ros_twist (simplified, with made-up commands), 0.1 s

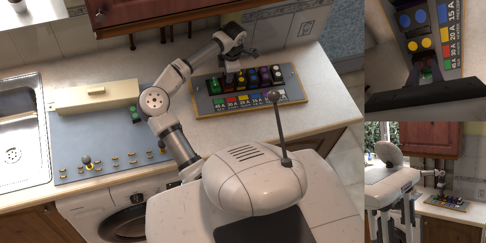R 741 -217 85, 0 -1 -100, -99 14 0, 26. Base. Camera -58 200 1252, 49 -14 -86, -30 -95 -1

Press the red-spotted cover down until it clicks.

twist: {linear: {x: -0.002, y: 0.169, z: 0.059}, angular: {x: 0.02, y: 0.00, z: -0.50}}
gripper: {position: 0.026}
cmd_vel: {linear: {x: 0.000, y: 0.000}, angular: {z: 0.00}}
